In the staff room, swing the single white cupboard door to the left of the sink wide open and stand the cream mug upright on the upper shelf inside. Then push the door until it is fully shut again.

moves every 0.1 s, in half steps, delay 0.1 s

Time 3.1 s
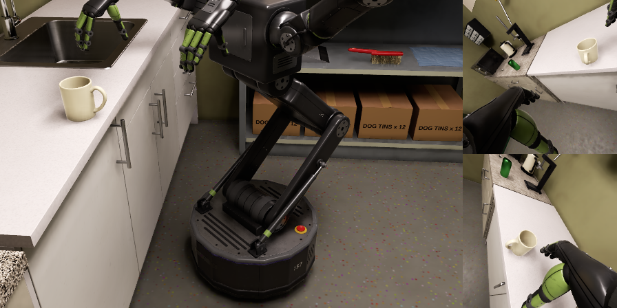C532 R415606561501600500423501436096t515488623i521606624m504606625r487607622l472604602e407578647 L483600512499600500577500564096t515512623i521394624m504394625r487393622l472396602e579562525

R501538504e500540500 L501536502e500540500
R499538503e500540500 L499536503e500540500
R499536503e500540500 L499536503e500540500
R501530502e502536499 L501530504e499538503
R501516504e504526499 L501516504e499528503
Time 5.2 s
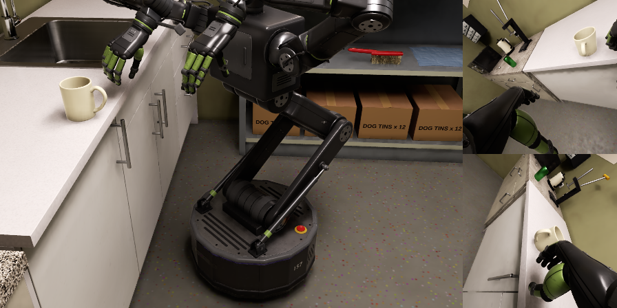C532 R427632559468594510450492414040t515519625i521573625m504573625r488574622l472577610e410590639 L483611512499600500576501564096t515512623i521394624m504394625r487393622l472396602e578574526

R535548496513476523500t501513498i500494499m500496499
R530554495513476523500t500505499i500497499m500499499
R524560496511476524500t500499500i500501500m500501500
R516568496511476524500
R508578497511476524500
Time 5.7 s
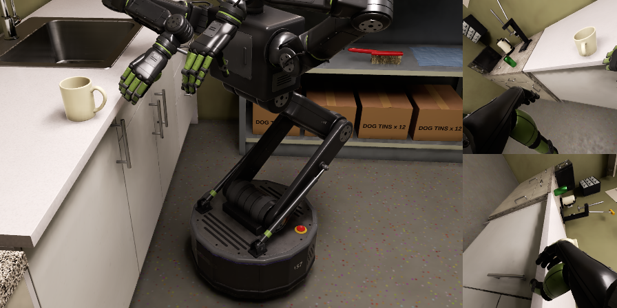C532 R433648557445583510472494404034t515523624i521571625m504572625r488573622l472575610e413593630 L483611512499600500576501564096t515512623i521394624m504394625r487393622l472396602e578574526

R497586497511476524500
R489588498510478522500t500499500
R487578500509482518500
R487564500505486515500
R492544501504490511500
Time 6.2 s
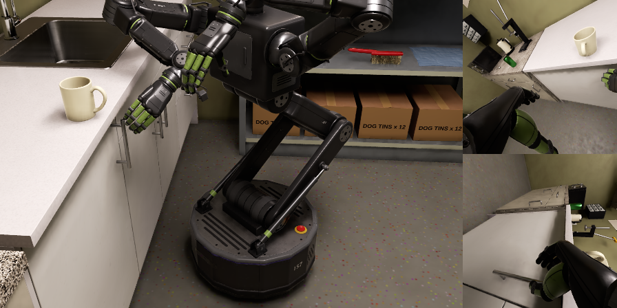C532 R430669556428570505491499400036t515521624i521572625m504572625r488573622l472575610e413602623 L483611512499600500576501564096t515512623i521394624m504394625r487393622l472396602e578574526

R494526502503494508500
R496510501
R499502503
hold
R501498502
Lt500495501i500505501m500506500r500506500l500504502
R494504502 L497502503t500489501i500512501m500512500r500512500l500509505
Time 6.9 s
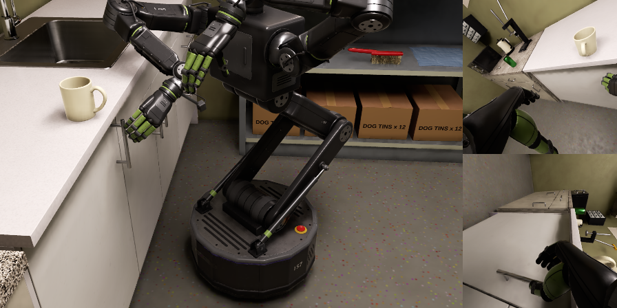C532 R429673556426567504494500400036t515521624i521572625m504572625r488573622l472575610e413604622 L483611512499600500576501564096t515512623i521395624m504394625r487393622l472396602e578574526

R486510503 L494506502499502503500t500488501i500514501m500512500r500512500l500507504
R476520504 L491512503498504505500t500487500i500511500m500512500r500512500l501506503
R468528505 L487520505498506505500t500488500i500511500m500512500r500512500l501510503
R464534507 L482526504498510507500t500488500i500511500m500512500r500512500l500511502
R464532507t500505500i500495500m500494500r500494500l500496500 L478530504499512509500t500488500i500511500m500512500r500512500l500512501
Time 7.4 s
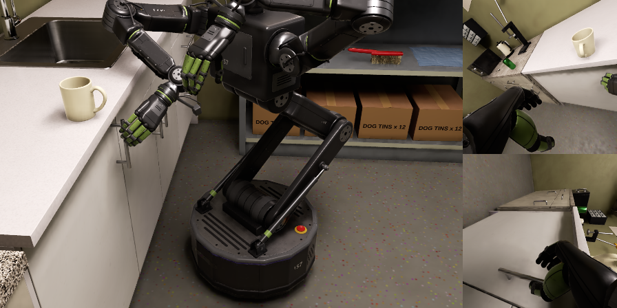C532 R424678556426567504494500400036t515521624i521572625m504572625r488573622l472575610e411607625 L481615512496600499579504561063t515492624i521415626m504414625r488414622l473411609e578576524

R472524504t500503500i500498500m500499500r500495500l500494500 L478534504498510511500t500489500i500512500m500512500r500512500l500512500
R484514502t501512498i500494499m500497499r500495500l500494500 L476536504498510511500t500491500i500512500m500512500r500512500l500512500
R492506503t500504500i500496500m500495500r500494500l500495500 L476536504498512511500t500491500i500513500m500512500r500512500l500512500
Rm500496500l500495500 L476536504497512510500t500491500i500506500m500511500r500511500l500511500
R503498501t500496501i500497501m500496501r500494500l500494500 L478534504498512511500t500490500i500506500m500505500r500505500l500505500
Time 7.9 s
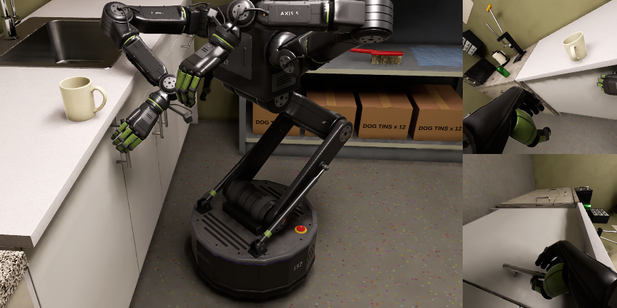C532 R418683557426567504494500400022t515529624i521566625m504566625r488564622l472568610e409609627 L474625512486599498584513552028t515477625i521434626m504433626r487433622l472430609e577581520

R506498500500498500500i500496500m500496500r500494500l500494500 L478534504498510511500t500498499i500504499r500503500l500504500
R515498499t500497500i500495500m500495500r500494500l500494500 L476534504498510511500t501488496i500511497m500504498
R525496497499496498500i500494500m500495500r500494500l500494500 L474532505499510509500t500496499i500503499m500502499
R543496491501492496500i500495500m500495500r500494500l500494499 L472528506498510507500t501486496i500506498m500504498
R558498485501490496500i500494500m500495500r500495500l501494499 L471522508498508507500t502479492i499509496m500506498
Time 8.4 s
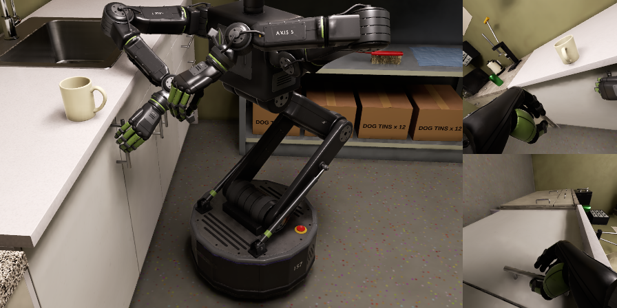C532 R422683556427568502497500400019t515525624i521559626m504560625r487555622l472558610e411609624 L467635513478597498588521543009t516465623i521443624m504439624r488438622l472436609e574584516

R574498482500488494500i500494500m500495500 L467516510500504506500t500502501i500498501m500499501
R587498477500486494500i500494500m500495500 L465510510501502504500t500498500i500501500m500501500
R592498471500486494500m500495500 L464506511501502504500t499512504i500494502m500496502
R592498467499488492500t501515497i499493497m500497498 L464506511501502504500t499509503
R591498463501488491500t500508500i500499500m500498500e535530455 L464506513501502502500
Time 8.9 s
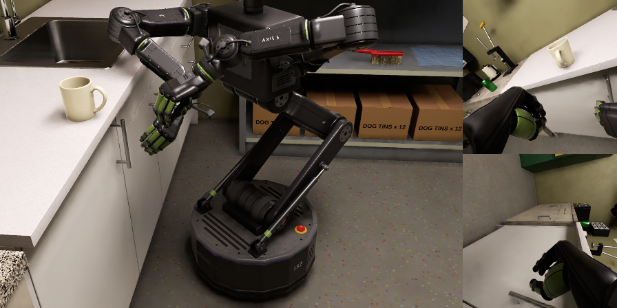C532 R445683548431572494509500400011t515525624i521551626m504552625r488551622l473553609e419611611 L458639515474596500588524540006t515462623i521442624m504440625r488438622l472436609e565581514

R589496459502488493500t500506500e527564463 L462504514501502502500
R587498458500488494500t499502501 L462506514501502502500
R582496456500488494500t500504501e535584468 L462504512501502504500
R572496459501490496500t500504501e532600478 L465506510501502504500
R554500466501494496500t500505500e534578481 L465506510501502502500e468504493
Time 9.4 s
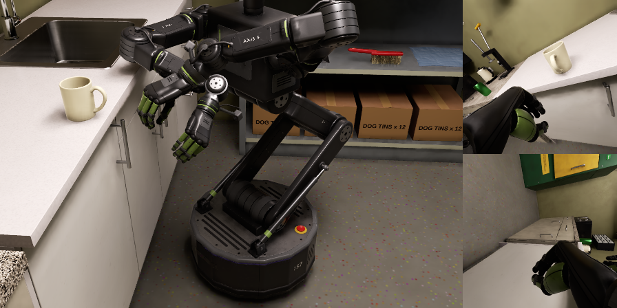C532 R469683536437577488519501402000t515536624i521551626m504551626r488551622l473553609e429631602 L447641518472596501589526538014t515467624i521439625m504439625r488438622l472436609e554579514

R538498476499496496500t500506500e531544485 L470504511501502502500
R499498503500500500500t501511496i499494497m500497498 L504498501500500500500
Rt502522491i499488495m500494497
Rt504529485i498483492m501492496 L508496499
Rt505531483i498481491m501492496 L501498502
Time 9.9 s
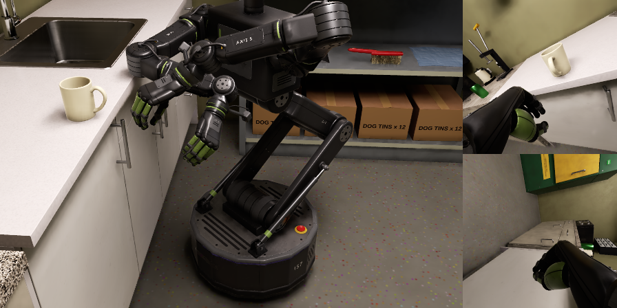C532 R472683534437577488520501402000t515544623i522551626m504549624r488551622l473553609e430632601 L445642518471596502589526538014t515467624i521439625m504439625r488438622l472436609e552580513

Rt504528484i497482491
R499496503t504525485i497483492m500494496l499500501
R496488508499498503500t502508495i500498499m499507501r499511502l498509502e497502503
R492478513500498506500t500472504i503528503m499533504r499529503l496526503e492506507
R483464523502496512500t499452503i503547500m499544503r499540501l500543496e485502512
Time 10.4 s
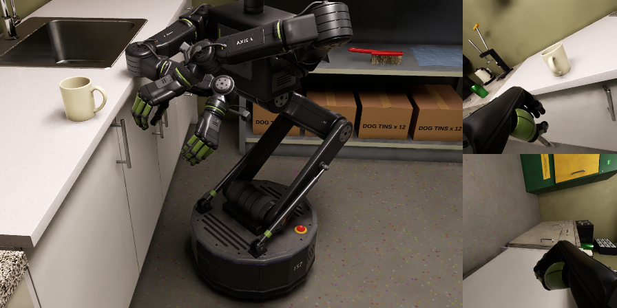C532 R471681535436576487521501402000t514547621i521554626m503553625r487558623l471559611e429632602 L445642518471596502589526538014t515467624i521439625m504439625r488438622l472436609e553580513

R474452535505496515500t500452502i500540499m500540499r501536497e479486514
R461434546505494519500t501469498i499523496l503518494e476450515
R461418550504492524500t501486498m501509498r501510498l501507497e476420517 L499498503t500506500i500494500m500494500r500494500l500494500
R463416552505492526500e475412524 L512500498501498502500t500511500i500489500m500489500r500490500l500490500
R465414551506490528500e481394530 L526506497504498505500r500491500l500491500
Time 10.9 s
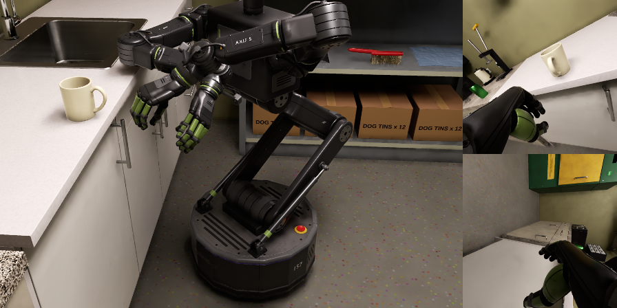C532 R462664545425564485526508404092t514493624i522601625m503600626r487600622l472599605e422618608 L445642519471596502589526538020t515471624i521436625m504435625r487434622l472433609e553580513

R464414553506490528500e488370543 L547518494508496510500l500495500
R460414555505492526500t501501501e495362557 L563524492510496516500
R456418556506496521500i499499500e488394568 L583534489513494519500
R454426555505498515500 L594538489516494520500
R453442553502502506500 L586536492516494520500
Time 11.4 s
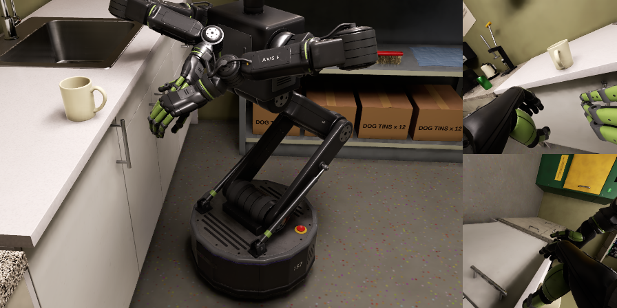C532 R451641559414547482530519407093t515493624i521601625m504600626r487601622l472600605e418590624 L462649516459591509583533544036t515478624i521428625m504428625r487427622l472426609e579602510

R454456549499508498500 L572532493514494516500
R454460550499512492500 L564534496514496516500
R450460561498516484500 L555542506516496520500
R446458575499520479500 L540550517520496525500
R448458585500522477500 L512552532520496527500e529602562
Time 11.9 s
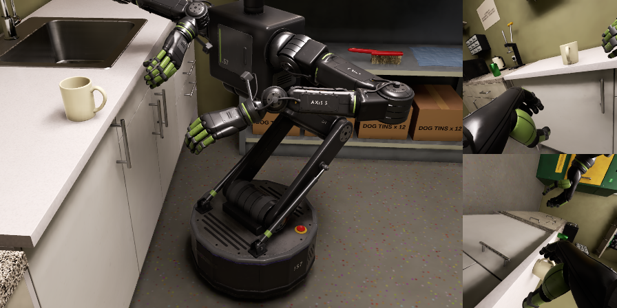C532 R438630574416553489523517404092t515493625i521600625m504600626r487601622l472600605e409587647 L479659516442579519574541553036t515478624i521428625m504428625r487427622l472426609e602641524

R454458585500522477500 L483552542520496527500e502600548
R464464572500520481500 L456546550520498520500e468614535
R472472557501516485500 L437538550520498514500e441624530
R478480540500512489500 L422526549524496506500
R484486527500508494500 L411518549529496498500
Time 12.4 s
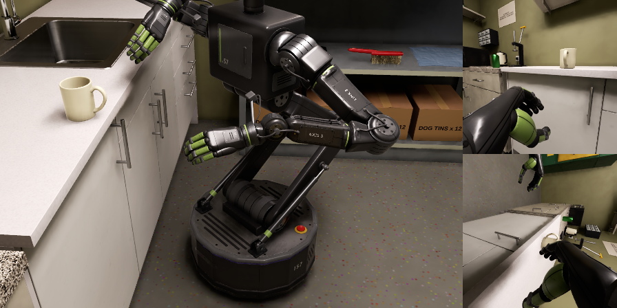C532 R429621594426567502509514401092t515493625i521600625m504600626r487601622l472600605e406589669 L469671529428562531564543563036t515478624i521428625m504428625r487427622l472426609e591672535

R492492513501504496500 L404508547531496491500
L401504544529496487500
L399500543531496487500
R500500500 L402500542531496487500
L416498539525496487500
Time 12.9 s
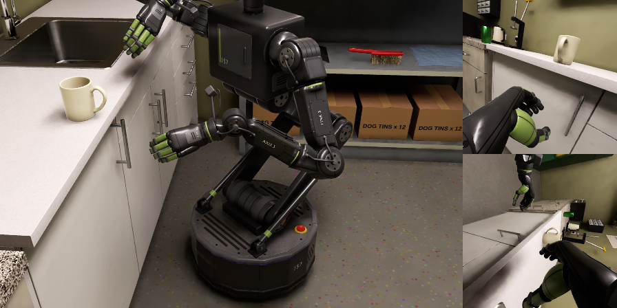C532 R427619596428569504507514401092t515493625i521600625m504600626r487601622l472600605e406589671 L442673542432557546564517575036t515478624i521428625m504428625r487427622l472426609e553691539

L431498531521496488500
L451500522514498493500
L471500513509498497500
L488500507
hold
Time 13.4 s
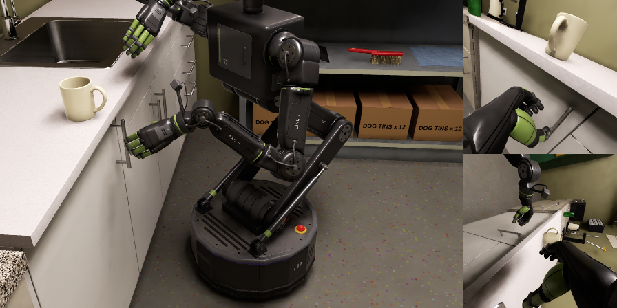C532 R427620596428569504507514401092t515493625i521600625m504600626r487601622l472600605e406589671 L428673549435555553563501577036t515478624i521428625m504428625r487427622l472426609e537692542

L500498500500500500500
hold
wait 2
L504498499
R503496501 L504496499
hold
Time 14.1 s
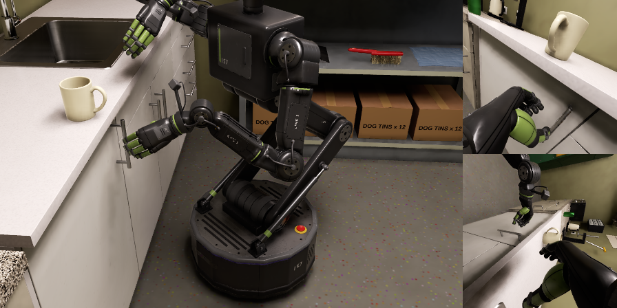C532 R427619596428569504507514401092t515493625i521600625m504600626r487601622l472600605e406589671 L428673549435555553563500577036t515478624i521428625m504428625r487427622l472426609e537692542

hold
R500498500
hold
L499500503
L495504508
L485512516
L475520526
L470524534502500499500
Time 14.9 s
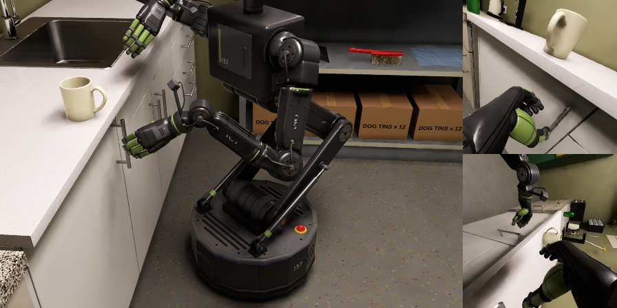C532 R427619596428569504507514401092t515493625i521600625m504600626r487601622l472600605e406589671 L425675552435555553563501577036t515478624i521428625m504428625r487427622l472426609e535693545

L468524535
L471520532t500489500i500510500m500511500r500511500l500510500e484502510
L480514522t501493499i500503500m500502500r500506500l500505500e492496495
L489510510t500498500i500502500m500503500e497496492
Lt500497500i500505500m500505500r500504500l501504500
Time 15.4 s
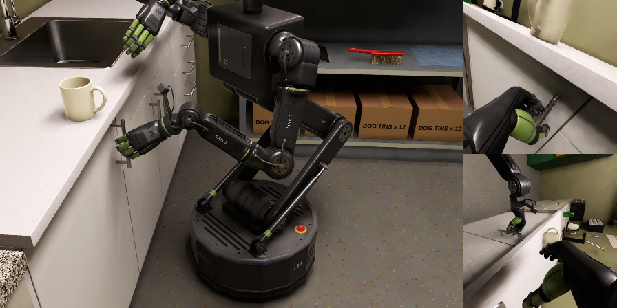C532 R427619596428569504507514401092t515493625i521600625m504600626r487601622l472600605e406589671 L418680560435555553563500577023t515471624i521433625m504433625r487434622l472432609e531694548

Lt500498501i500505500m500505500
Lt500497500i500505500m500506500r500506500l500505500
Lt500496500i500505500m500506500r500506500l500505500
Lt500495500i500505500r500506500l500505500
Li500505500m500506500r500506500l500506500
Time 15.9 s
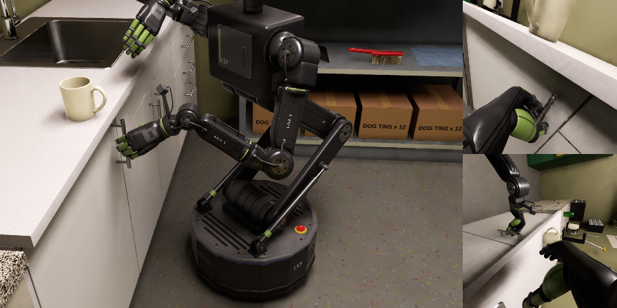C532 R427619596428569504507514401092t515493625i521600625m504600626r487601622l472600605e406589671 L418681560435555553563500577012t515468624i521440626m504441626r487442622l472438609e531694548

Lt500495500i500505500m500506500r500506499l500506500
Lt500495500i500505500m500501499l500506500
Lt500500499i500506500
Lt501488496i500505498m500506497r500504500l500504500
Lt502476490i499511494m501511496r501503499
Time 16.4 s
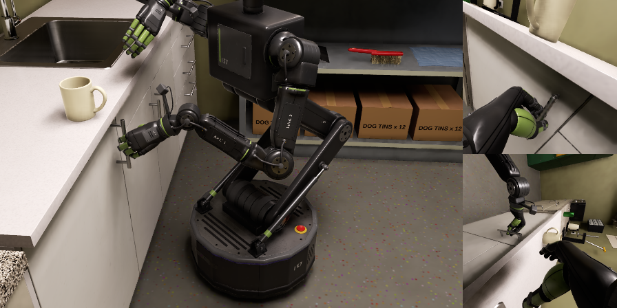C532 R427619596428569504507514401092t515493625i521600625m504600626r487601622l472600605e406589671 L418681560435555553563500577005t515465625i521447626m504443626r487448622l472446610e531694547

Lt503472488i499511494m501511496r501504498
Lr501505498
L504496499t503470486i500510495m500511495r501506497
L508496497t504468484i500511494m500512494
L518498496r501507497
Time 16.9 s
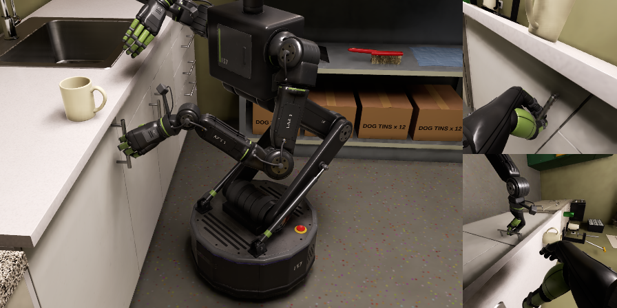C532 R427619596428569504507514401092t515493625i521600625m504600626r487601622l472600605e406589671 L418681560435555553563500577000t515462624i521451624m504445626r487448622l472449610e532694547

L530496494i499510495
L549496489502502499500
L567498484502504499500
L585498478
L598496471500502500500i497509496r502508496
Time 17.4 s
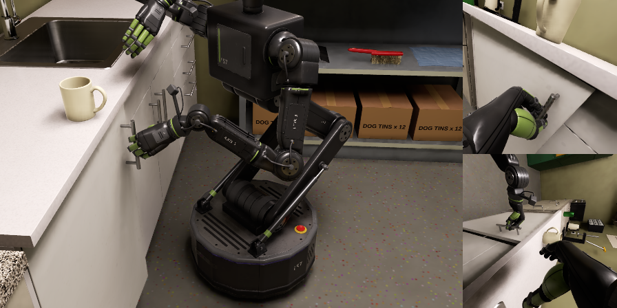C532 R427619596428570504507514401092t515493625i521600625m504600626r487601622l472600605e406589671 L429681558436555554565500576000t516462624i523451623m504444626r487447622l472449610e545694544

L603496467e611474466
L601498461501500497500
L600498458501498497500
L598498452501496497500
L594498449501496497500
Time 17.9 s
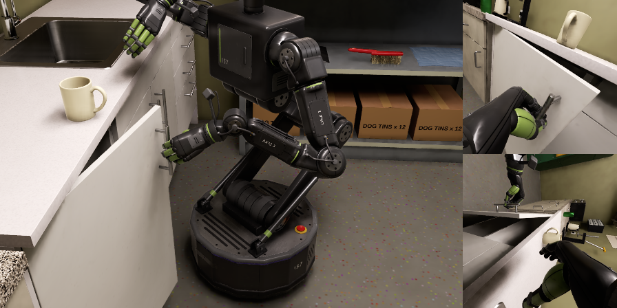C532 R427619596428569504507514401092t515493625i521600625m504600626r487601622l472600605e406589671 L456681548436556553564501577000t514461623i520450624m504444626r487447622l472449610e577683537

L591498446499494498500
L588500443499492498500
L585498440501492497500m501514493r502510495l500501500
L581498435501490497500e587390505
L577498432502488499500e572400517
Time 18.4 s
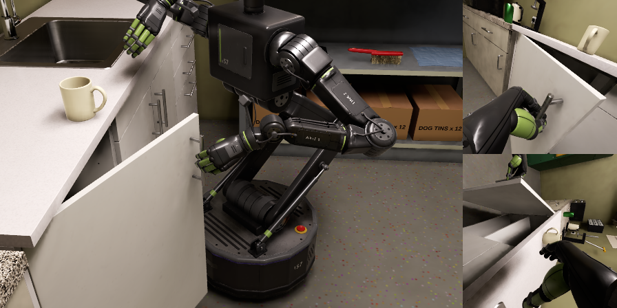C532 R427619596428569504507514401092t515493625i521600625m504600626r487601622l472600605e406589671 L480681532434557548559501581000t514460623i520451623m503445626r487446622l472450610e605658537

L577498430502488499500i500513494e556428531
L573498425501486497500e543472548
L571498421501484497500e527516563
L568498418501482497500e511548566
L564496417501482497500m502510495l500501500e499552551
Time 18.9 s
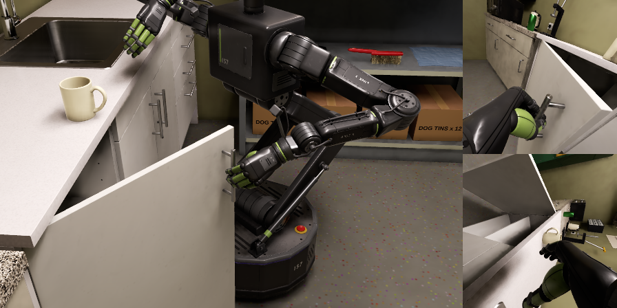C532 R427619596428569504507514401092t515493625i521600625m504600626r487601622l472600605e406589671 L501681512428558539548501588000t513460623i518452623m502448625r487445622l472450610e614654551

L561496416501480497500e498530529
L556498414502478499500t507468484m502508496r502510495e501506508
L552498413502478499500
L548496410499476498500
L543496408499474498500
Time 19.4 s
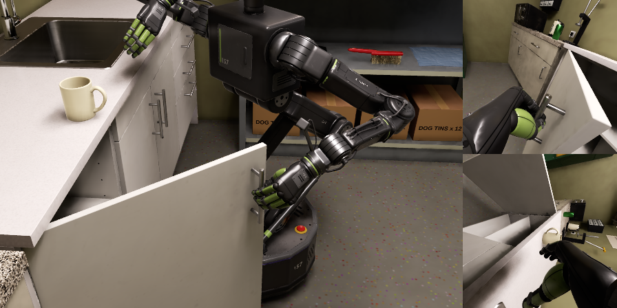C532 R428619596428569504507514401092t515493625i521600625m504600626r487601622l472600605e406589671 L516681488423558525531500595000t512459623i518452623m504449625r487444622l472451610e614658553

L539496407501472497500
L535496409501472497500m501509495r502511495e492484467
L530496419501476497500r501506497e492482467
L525496434501480497500e494484470
L517496453501484497500i502514493
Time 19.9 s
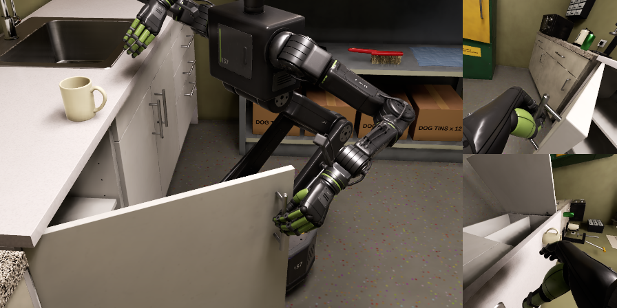C532 R427619596428569504507514401092t515493625i521600625m504600626r487601622l472600605e406589671 L526681463420560506508500600000t512458622i518451624m504450625r487442623l472451610e611655546

L511496473501490497500
L507496489500494500500
Lr501508497
hold
L503496503501500497500
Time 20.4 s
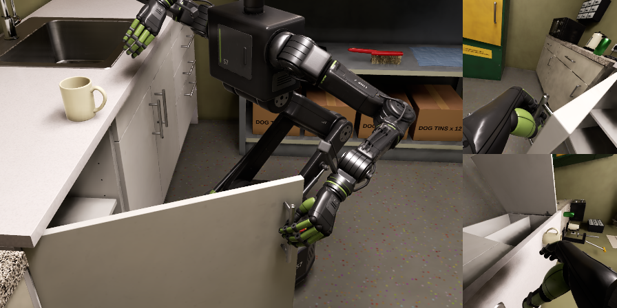C532 R427619596428569504507514401092t515493625i521600625m504600626r487601622l472600605e406589671 L528681457420560501501500600000t512457622i520451624m504450625r487441623l472451610e611655544

hold
Lt505477489i500512494m501507496r501507497
L503496503t502491497i500505498m500503499r500503499
L505494502t500501500i498498500m500499500r500499500l500499500
L506494500t500504500i497494501m500498499r500497500l500497500
